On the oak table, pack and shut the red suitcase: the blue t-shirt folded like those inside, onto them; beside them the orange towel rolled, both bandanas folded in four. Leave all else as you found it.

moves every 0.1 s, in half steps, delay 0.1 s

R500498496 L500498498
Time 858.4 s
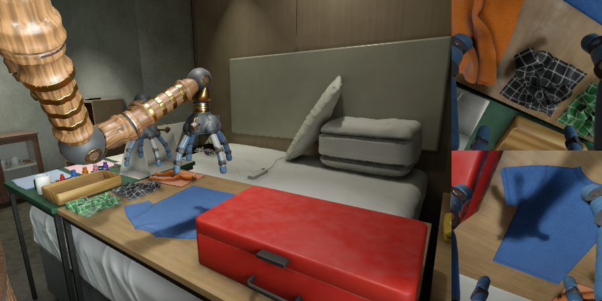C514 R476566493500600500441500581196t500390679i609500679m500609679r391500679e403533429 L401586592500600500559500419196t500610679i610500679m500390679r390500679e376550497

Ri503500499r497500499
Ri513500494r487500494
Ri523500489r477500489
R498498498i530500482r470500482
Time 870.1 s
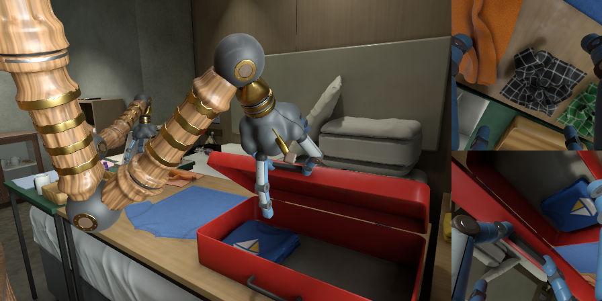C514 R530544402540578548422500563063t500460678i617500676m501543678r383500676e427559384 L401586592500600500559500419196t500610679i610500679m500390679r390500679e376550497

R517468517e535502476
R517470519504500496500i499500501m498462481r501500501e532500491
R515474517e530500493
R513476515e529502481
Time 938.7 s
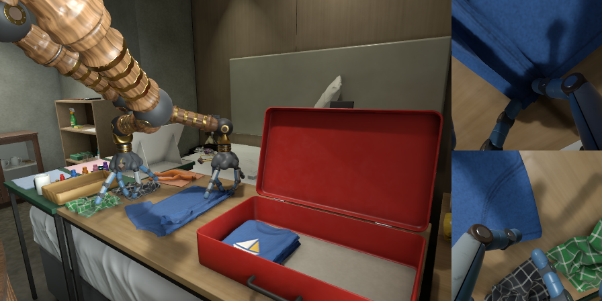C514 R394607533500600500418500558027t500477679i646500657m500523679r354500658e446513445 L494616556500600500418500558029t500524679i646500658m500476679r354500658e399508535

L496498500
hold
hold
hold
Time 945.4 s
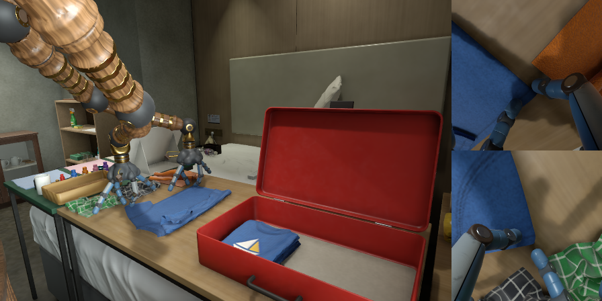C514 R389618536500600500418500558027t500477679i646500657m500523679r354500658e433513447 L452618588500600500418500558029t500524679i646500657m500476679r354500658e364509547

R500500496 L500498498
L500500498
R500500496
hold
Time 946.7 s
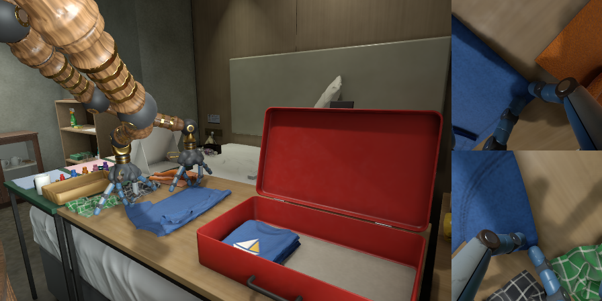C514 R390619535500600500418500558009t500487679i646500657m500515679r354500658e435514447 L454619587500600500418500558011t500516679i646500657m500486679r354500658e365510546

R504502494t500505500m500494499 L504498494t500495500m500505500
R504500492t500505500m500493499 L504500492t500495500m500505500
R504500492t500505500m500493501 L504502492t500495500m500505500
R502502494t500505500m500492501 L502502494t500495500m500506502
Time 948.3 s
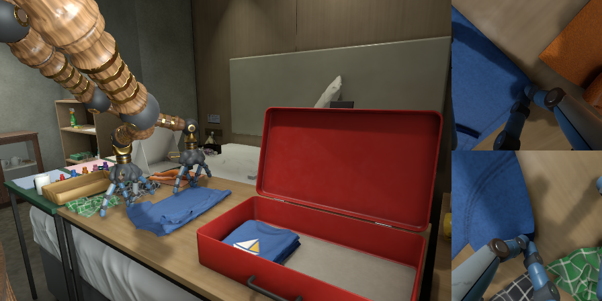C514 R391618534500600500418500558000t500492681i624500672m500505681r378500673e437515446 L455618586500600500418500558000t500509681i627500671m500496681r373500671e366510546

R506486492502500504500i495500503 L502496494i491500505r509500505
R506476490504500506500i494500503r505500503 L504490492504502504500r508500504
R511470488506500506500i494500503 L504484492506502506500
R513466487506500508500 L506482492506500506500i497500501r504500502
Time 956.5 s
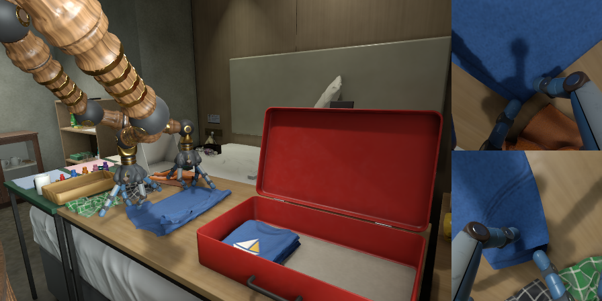C514 R397619531500600500418500558032t500474679i646500657m500526679r354500657e444517442 L450619583500600500442500419029t500525679i646500658m500476678r354500658e360522538

R506504492t500505500m500495500 L494502492t500496500m500504500
R506504492t500505500m500495500 Lt500496501m500504501
R504502492t500504500m500496500 L496502494t500496501m500504501
R504502492t500504500m500496500 L494502492t500496500m500504500
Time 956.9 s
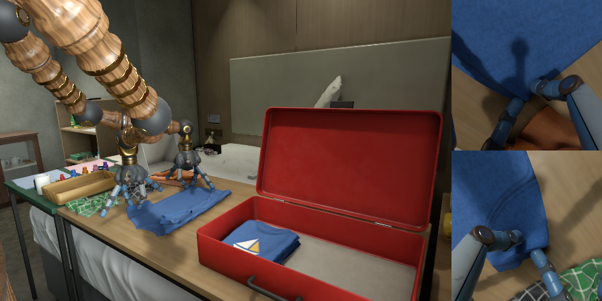C514 R398619530500600500418499558020t500481678i646500657m500520678r354500657e446518441 L449619583500600500442500419019t500520679i646500658m500481679r354500658e359523537

Rt500504500m500496500 L494504492t500495500m500505500
R504502494t500504501m500496501 L496504492t500495500m500505500
R504504492t500504501m500496501 L496504492t500496500m500504500
R504504492t500504500m500496500 L494504492t500495500m500504500
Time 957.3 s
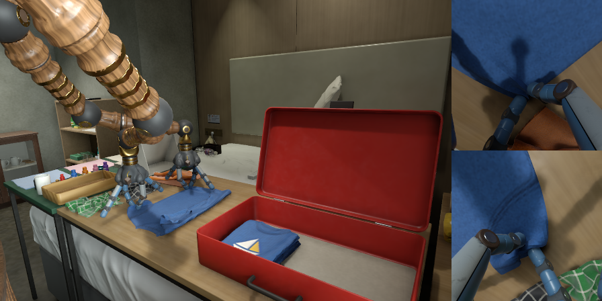C514 R399619529500600500418499558009t500487679i646500657m500515679r354500657e447519440 L449619582500600500442500419006t500513679i646500658m500487678r354500658e357523537

R506504492t500505500m500495500 Lt500495500m500504500
R506502494t500504500m500496500 L496502494t500496500m500504500
R504502494t500504501m500496501 L494504492t500501500m500505500
Rt500505500m499500500 Lt500498499m500502499
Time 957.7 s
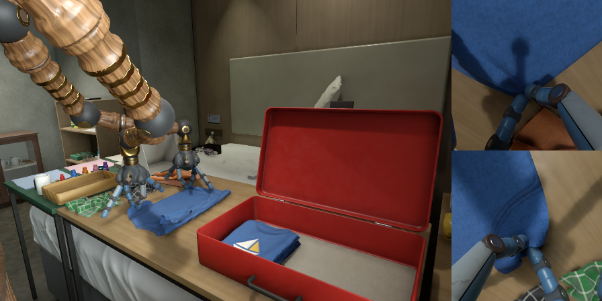C514 R400619529499600500418499558001t500491680i646500657m500511680r354500657e448519440 L448619581500600501442500419001t500510679i646500658m500490679r354500658e356524537

Rm500498499 Lt500492496i498500501m500510494r502500502
Rt500508495i498500501m500488494r502500502 L498504496t500486492i495500505m500517488r506500505
R500504496t500513491i495500505m500479488r506500505 L498504496t500483490i492500506m500523485r508500506
R500502496t500517489i492500506m500473484r508500507 Li492500506r508500506
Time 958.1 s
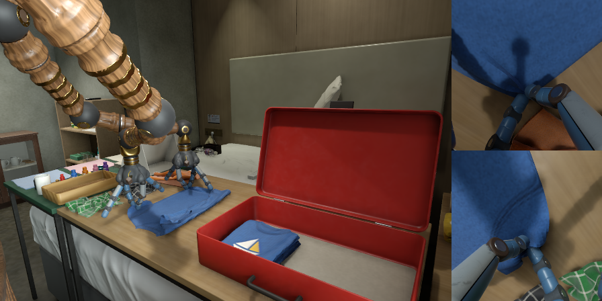C514 R400619528499600500418499558000t500492680i644500659m500511680r356500659e448519440 L448619581500600501442500419000t500509679i641500662m500490679r360500663e356524537

Ri492500506m500474484r508500506 Li492500506r508500506
Ri492500506r508500506 Li492500505r508500505
Ri492500506r508500506 Li492500505r508500505
Ri492500505r508500505 Li492500505r508500505
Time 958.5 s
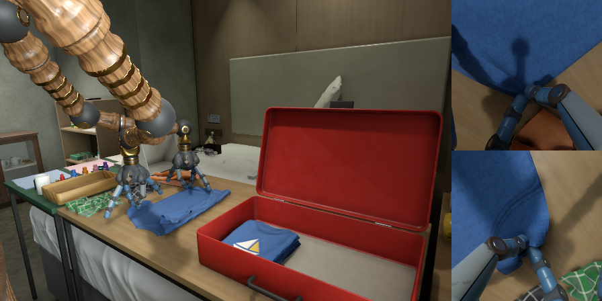C514 R400619528499600500418499558000t500492680i634500667m500511680r366500667e448519440 L448619581500600500442500419000t500509679i630500669m500490679r370500669e356524537

Ri492500505r508500505 Li492500505r508500505
Ri492500505r506500504 Li491500505r509500505
R502498496i492500505r507500504 L500502496i491500504r507500504
R504492494i491500504r505500503 L500500496i493500503r505500502
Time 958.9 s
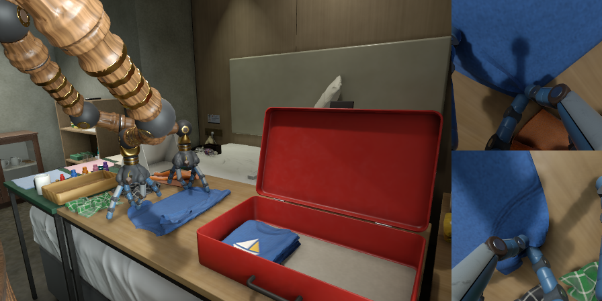C514 R400619528500600500418499558000t500491680i624500673m500511680r375500673e449519440 L448619581500600500442500419000t500509679i620500675m500490679r380500675e356524537

R506484492502500502500i494500503 L502494494r504500501
R506476492504500506500i495500502r502500501 L504490492r503500501
R508472492506500506500 L506484494i499500501
R508470490506500506500 L504482494
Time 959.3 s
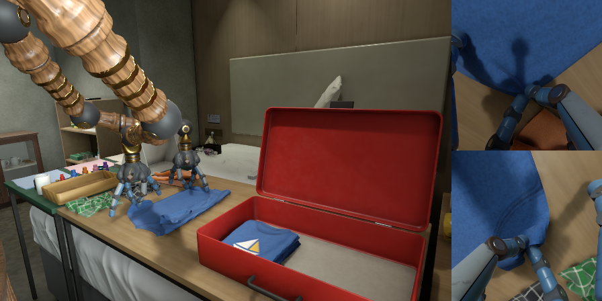C514 R402614527496600503418495558000t500491680i616500677m500511680r379500675e454521436 L449617580500600500442500419000t500509679i616500677m500490679r384500677e356524537

R506472490504502506500r501500500 L504484494
R506474492502502504500r501500500 L504486494
R504480494502500504500r502500500 L502488496
R504488496r503500501 L502492496
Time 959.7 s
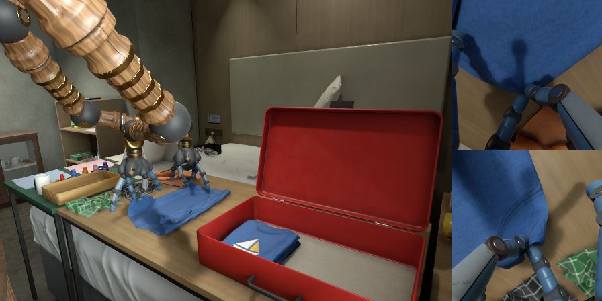C514 R403609526493600506419491558000t500491680i616500677m500511680r381500676e460522433 L450615579500600500442500419000t500509679i616500677m500490679r384500677e356523537

R502494496r504500501
hold
hold
hold
R502494496502500502500 L500496496
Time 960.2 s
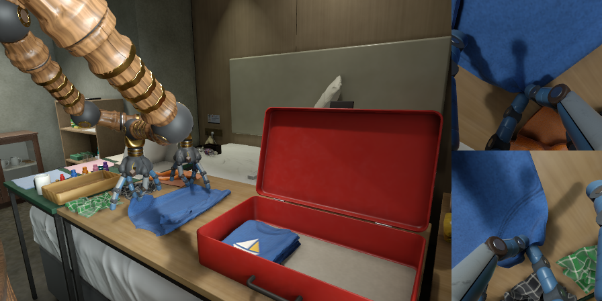C514 R403608526492600505419491558000t500491680i616500677m500511680r385500677e460522432 L450614579500600500442500419000t500509679i616500677m500490679r384500677e357523537

R504490494 L500494496
R508484490504500504500 L502492496
R511478486504500506500 L504490496
R515476485504500506500 L506490494
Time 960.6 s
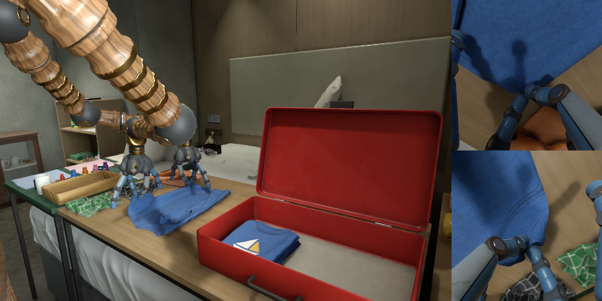C514 R405605525489599508419487558000t500491680i616500677m500511680r385500677e464523429 L451613579500600500442500419000t500509679i616500677m500490679r384500677e357523537

R515476485506500506500e529502479 L506490494500500498500
R519476485506500508500 L506490494
R521476483506498508500 L506490494
R521480479506498510500 L508490494
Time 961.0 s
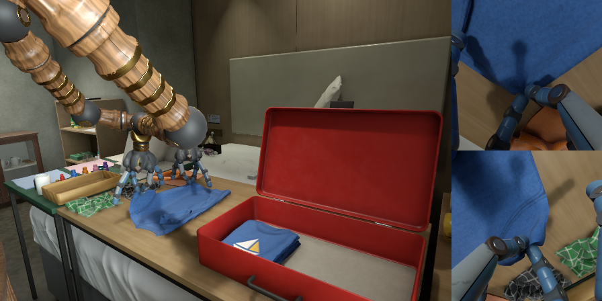C514 R409600522484598512420480557000t500492680i616500677m500511680r385500677e471525422 L452612578501600500442500419000t500509679i616500677m500490679r384500677e357522538

R523486479506500510500 L508490494
R525488479508500510500 L508492492498500500500
R527490477508500510500 L508494494
R527494475506500510500 L508496494
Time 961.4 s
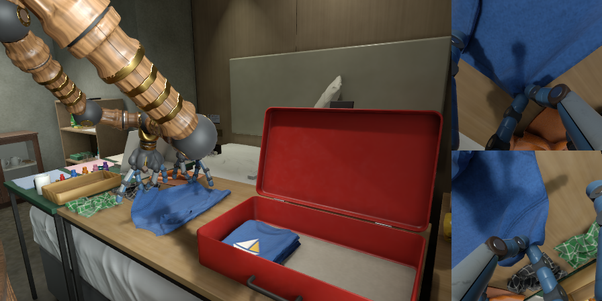C514 R414597518476595518422470555000t500492680i616500677m500511680r385500677e477530412 L454610577501600499442500419000t500509679i616500677m500490679r384500677e359522538

R527494477506500510500 L508496494
R525494477508500510500 L508496494
R525496477508500508500 L510496492
R525498477506500508500 L510498492
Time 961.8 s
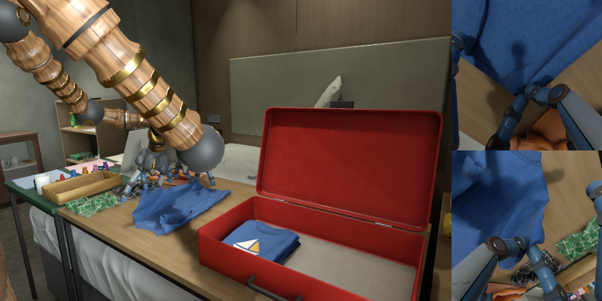C514 R420596514469592523425462553000t500492680i616500677m500511680r385500677e480535401 L457610577501600499442500419000t500509679i616500677m500490679r384500677e361522538

R527500477506500510500e514512461 L510498492
R527504477506500510500 L508498494
R527506477506500510500 L508498494
R525508477506500508500 L510498494
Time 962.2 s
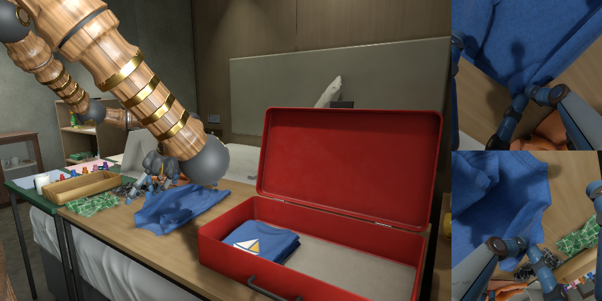C514 R426597510462589527428454551000t500492680i616500677m500511680r385500677e482538390 L459610576500600499442500419000t500509679i616500677m500490679r384500677e363522538

R525510479506500508500 L510498492
R525512479506500508500 L508500492e516492503
R525514479506500508500 L508502494
R523516479506500508500 L508502494
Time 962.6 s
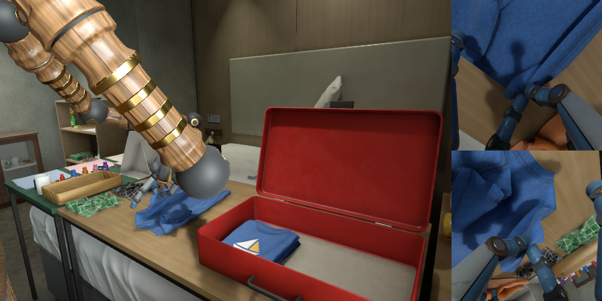C514 R431600506457585531431447549000t500492680i616500677m500511680r385500677e481542381 L461611575500600499442500418000t500509679i616500677m500490679r384500677e365521538

R523516479506500510500 L508504492
R523516479508500510500 L508504492
R525516479508500508500 L508502492
R523518481506500508500 L508502494
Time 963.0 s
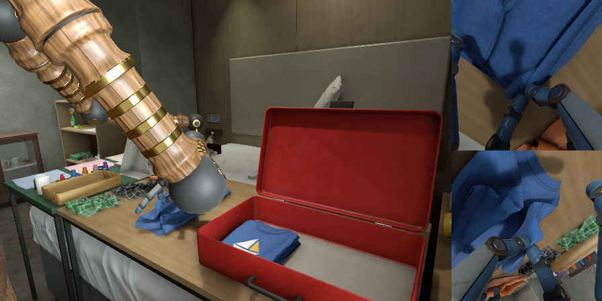C514 R436604502451580535435440546000t500492680i616500677m500511680r385500677e479545373 L463612574500600499442499419000t500509679i616500677m500490679r384500677e367521538

R521518481506500508500 L506504494
R521522481506500506500 L506504494
R519522483504500508500 L506504494
R517520485504500508500e501502488 L506504494
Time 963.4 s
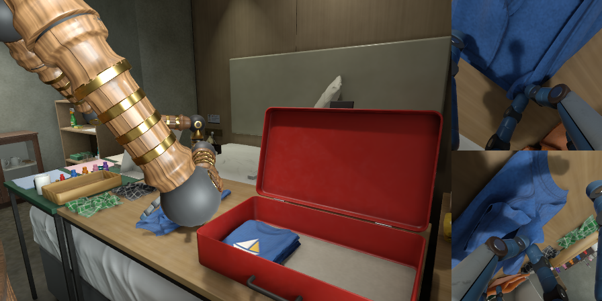C514 R441608499446575538439434544000t500492680i616500677m500511680r385500677e477547367 L465613573500600499442499418000t500509679i616500677m500490679r384500677e369521537

R515518487504500506500 L504504496
R511512488504500504500 L502502496
R506508490 L502500498
R502504494
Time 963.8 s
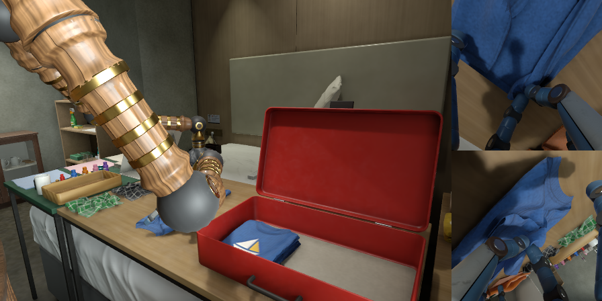C514 R443611497444572540441431542000t500492680i616500677m500511680r385500677e476548365 L466615572500600499442499419000t500509679i616500677m500490679r384500677e370521537

hold
L498498498
hold
hold
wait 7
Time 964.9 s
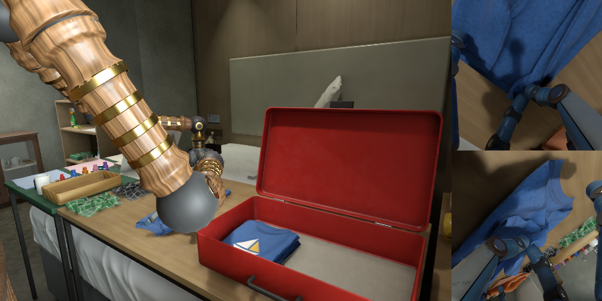C514 R443612497444572540441431542000t500492680i616500677m500511680r385500677e476548365 L466615573501600499442500419000t500509679i616500677m500490679r384500677e369522537

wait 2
L502496496
L504496496
R498500496 L508496494
R498502496 L512496493
L514496493502500500500
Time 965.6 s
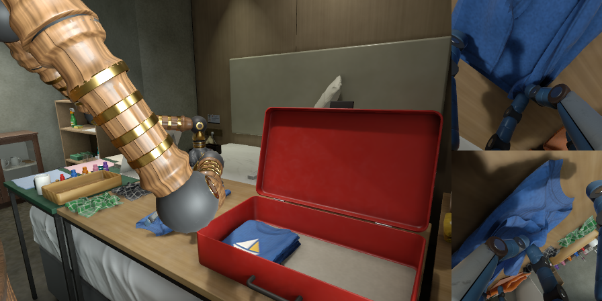C514 R443612497444572540441431542000t500492680i616500677m500511680r385500677e476548365 L467614572500600499442499419000t500509679i616500677m500490679r384500677e371521536

R500500498 L516496493
R498500498 L516498493
R498502498 L516500491
L514500491
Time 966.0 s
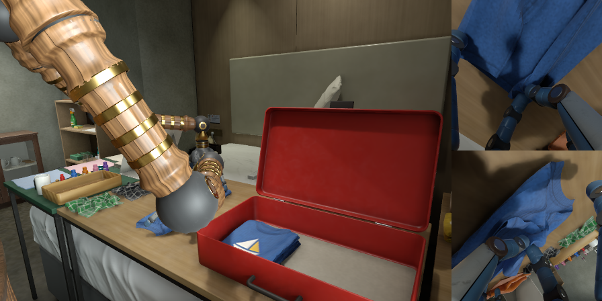C514 R443612497444572540441431542000t500492680i616500677m500511680r385500677e476548365 L471614571500600500442500419000t500509679i616500677m500490679r384500677e375521536

R498500498 L510500494
L508500494
L506500494
L502500496
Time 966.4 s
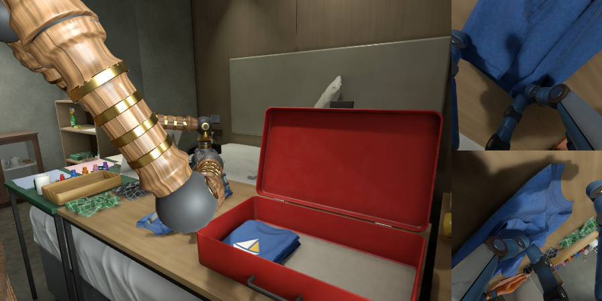C514 R443613497444572540441431542000t500492680i616500677m500511680r385500677e475548365 L473615570500600500442500419000t500509679i616500677m500490679r384500677e377520535

hold
hold
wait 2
R500500496502500500500t500517489r499500500 Lt500484490m500522485
R502500494t500509493i508500496m500484489r491500496 Lt500492493i508500496m500513490r492500496
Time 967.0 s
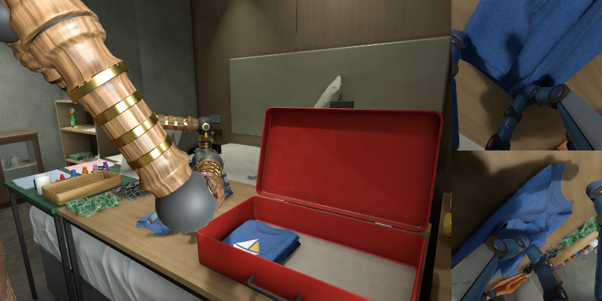C514 R443613497444572540441431542000t500492680i616500677m500511680r385500677e475549365 L473615570500600500442500419000t500509679i616500677m500491679r384500677e377521535

R502498494t500493497i520500489m500502495r480500489 L500498500t500507498i519500489m500496497r480500489
R502498494t500487498i522500487m500515498r477500486 Lt500516500i522500486m500484500r480500488
R502498494t500481501i519500487m500518501r481500487 Lt500517501i519500487m500480502r484500489
R504498496i513500490r488500491 L500496498i512500491m500485503r486500489
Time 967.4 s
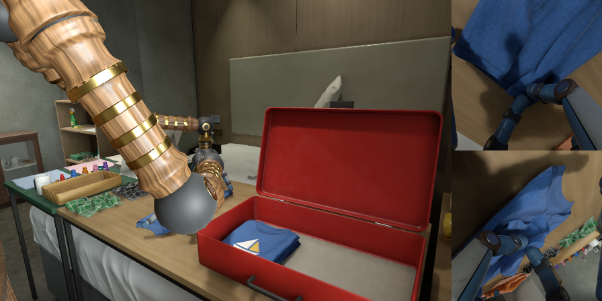C514 R443613497444572541441430542016t500482677i636500666m500518677r364500665e475549364 L473615570500600500442500419018t500521678i635500666m500483677r365500666e377520535

R504498496t500494501m500506501r493500494 Li508500494
Rm500501500 L500498498t500500501m500499501
R502498494 L500498498
hold
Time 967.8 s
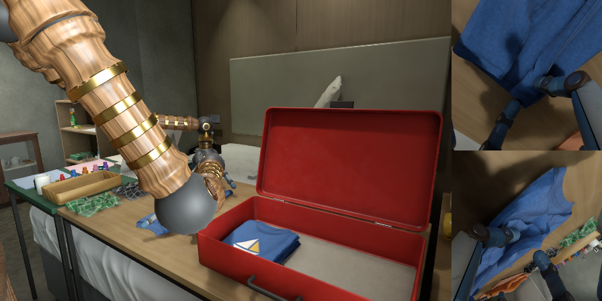C514 R444613496444572541441430542036t500473679i646500658m500527679r355500658e475549364 L474615570500600500442500419036t500527679i646500657m500473679r354500658e377520536

hold
L500498498
hold
hold
hold
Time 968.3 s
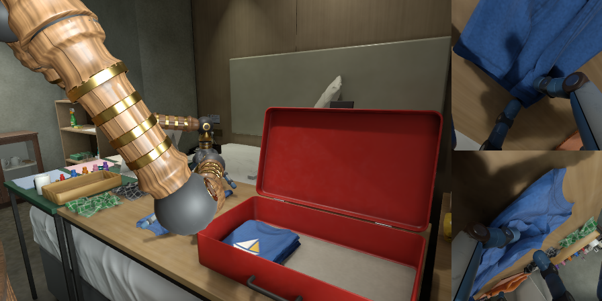C514 R444613496444572541441430542035t500473679i646500658m500527679r354500657e475549364 L474615571500600500442500418035t500527679i646500658m500473679r354500657e378520536

R504498494 L502496494
R510498490498500498500 L506496492
R519496485494500494500 L511498488
R523496483492498492500 L515498485
R525492479492498490500 L519496481e526490499
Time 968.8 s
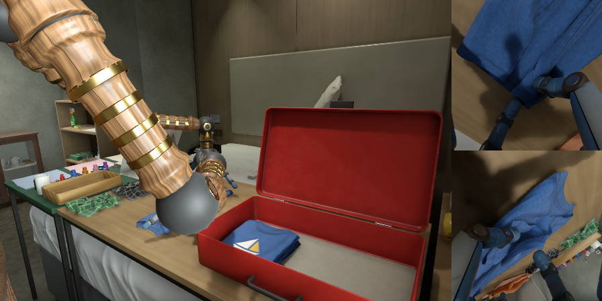C514 R448613494446575539439434543035t500473679i646500658m500527679r354500657e478547363 L476615569500600500442500418035t500527679i646500658m500473679r354500657e380520535

R525490475491500486500 L521494477
R519484475489500485500 L519484475
R511480478487500485500 L517476473
R509478480489500483500 L513468477
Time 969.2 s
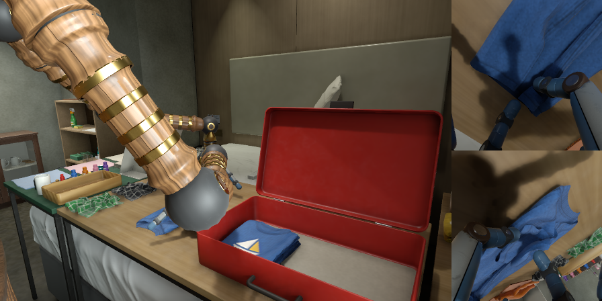C514 R453611489454582533433443548035t500473679i646500658m500527679r354500657e482545362 L480613565500600500442500418035t500527679i646500658m500473679r354500657e382519535

R505476482489498483500 L509466478
R505470484487500483500 L503462484
R503466484487500481500 L498460490
R499468486487500481500e533474528 L492460492
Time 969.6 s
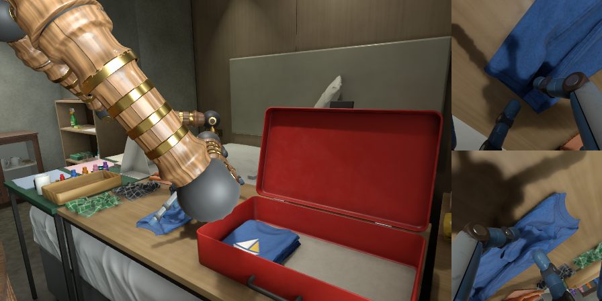C514 R455605486465590525427457553035t500473679i646500658m500527679r354500657e487541364 L482606561501600500442500418035t500527679i646500658m500473679r354500657e381518536

R497468486487500481500 L486462491e489490514
R495468486487498481500 L482464489e487490513
R491470484487498483500 L482464489
R489472483487500485500 L481466487
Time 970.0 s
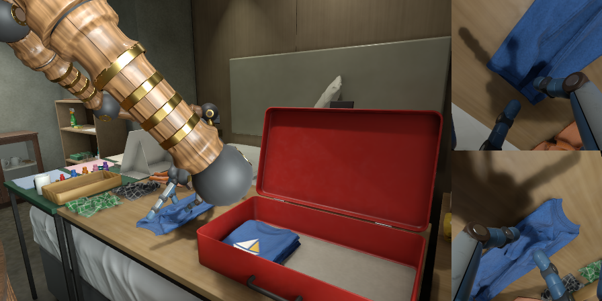C514 R454599482478596516421473556035t500473679i646500658m500527679r354500657e493536370 L479598559501600500442501419034t500527679i646500658m500473679r354500657e376517539

R485474483489500485500 L479466487
R485476483491500486500 L478470489
R485480485491500488500 L480474491
R488486489492500492500 L484482493
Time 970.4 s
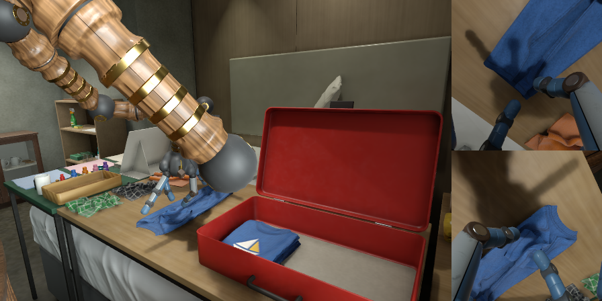C514 R452593479489599508420486558035t500473679i646500658m500527679r354500657e494533376 L475591558501600500442501419034t500527679i646500658m500473679r354500657e370518540

R492490494496498494500 L490488494
R496494494498498498500
L498496498
hold
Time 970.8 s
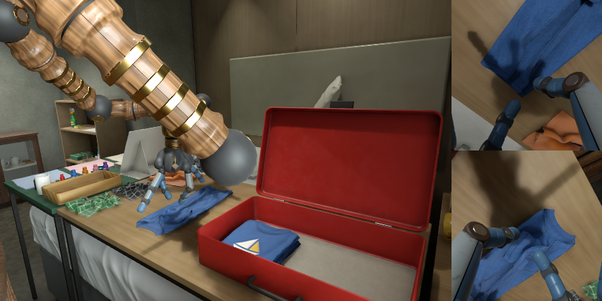C514 R451592478492600505419491557035t500473679i646500658m500527679r354500657e495533378 L473589557501600500442500419034t500527679i646500658m500473679r354500657e369518540

R500498498
hold
L496498500
L494502504
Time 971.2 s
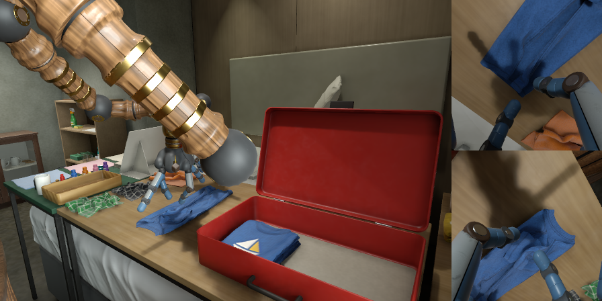C514 R451592478492600505419491557035t500473679i646500658m500527679r354500657e495533378 L473589557500600500442500419034t500527679i646500658m500473679r354500657e369518540

L490506510
L487508515
L485510519
L483512519e496496504
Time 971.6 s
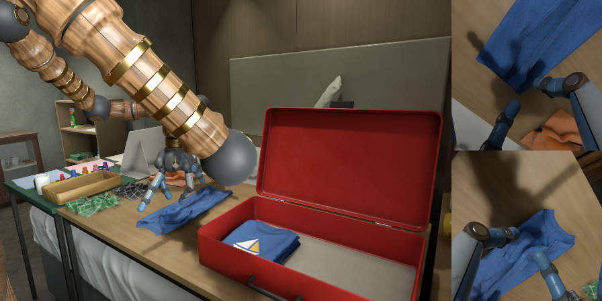C514 R451592478492600505419491557035t500473679i646500658m500527679r354500657e495533378 L470591561500600500442500419034t500527679i646500658m500473679r354500657e367518540

L483514519e498494506
L485516521
L485518519
L487518517
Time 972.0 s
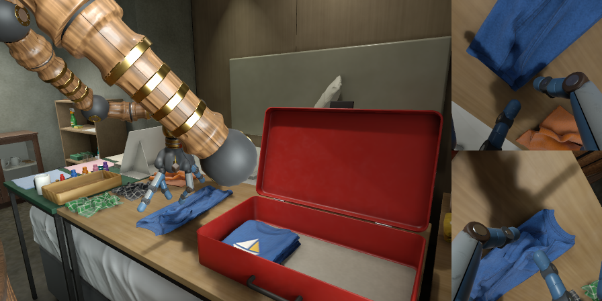C514 R451592478492600505419491557035t500473679i646500658m500527679r354500657e495533378 L467595566500600500442500419034t500527679i646500658m500473679r354500657e365518540

L489520516
L489522514
L491526512
L496526510
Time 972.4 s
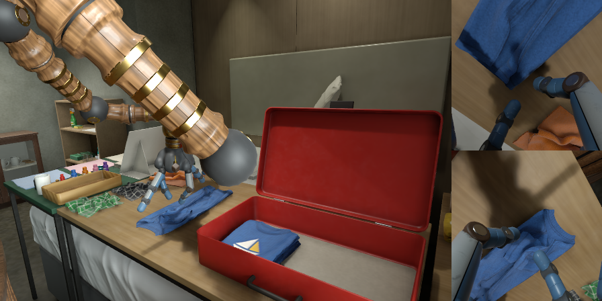C514 R451592478492600505419491557035t500473679i646500658m500527679r354500657e495533378 L465601570500600500442500419034t500527679i646500658m500473679r354500657e365519539

L498528506
L500528504
L502530502
L502528502e520498499
